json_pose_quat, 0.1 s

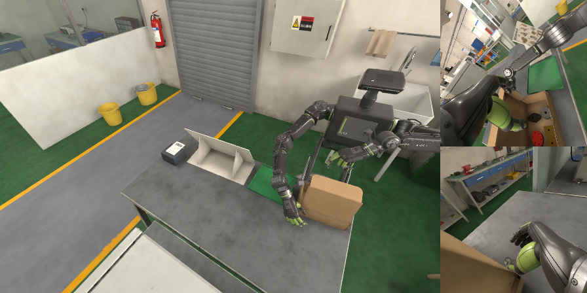R 658 -122 854, -24 67 -70, 97 24 -10, 36, tips 15 22 124, 21 73 125, 4 73 125, -12 73 121, -27 75 109. L 460 -59 1068, 18 -12 -98, -37 91 -18, 70, tips 15 -4 124, 24 -89 125, 6 -89 126, -9 -40 66, -21 -40 60. Base. Camera 1277 -226 1825, -63 -37 -69, -48 88 -3
{"right": {"position": [0.658, -0.122, 0.854], "rotation": [0.329, -0.586, -0.714, -0.198], "gripper": 0.036, "thumb": [0.015, 0.022, 0.124], "index": [0.021, 0.073, 0.125], "middle": [0.004, 0.073, 0.125], "ring": [-0.012, 0.073, 0.121], "little": [-0.027, 0.075, 0.109]}, "left": {"position": [0.460, -0.059, 1.068], "rotation": [0.076, -0.197, 0.974, -0.079], "gripper": 0.070, "thumb": [0.015, -0.004, 0.124], "index": [0.024, -0.089, 0.125], "middle": [0.006, -0.089, 0.126], "ring": [-0.009, -0.040, 0.066], "little": [-0.021, -0.040, 0.060]}, "base": [0.000, 0.000, 0.000]}

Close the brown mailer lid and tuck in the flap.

{"right": {"position": [0.658, -0.122, 0.853], "thumb": [0.015, 0.021, 0.124], "index": [0.021, 0.072, 0.124], "little": [-0.028, 0.075, 0.110]}, "left": {"position": [0.493, -0.069, 1.080], "rotation": [0.053, -0.318, 0.943, -0.083], "index": [0.024, -0.090, 0.125], "middle": [0.006, -0.088, 0.126], "ring": [-0.009, -0.040, 0.065]}}
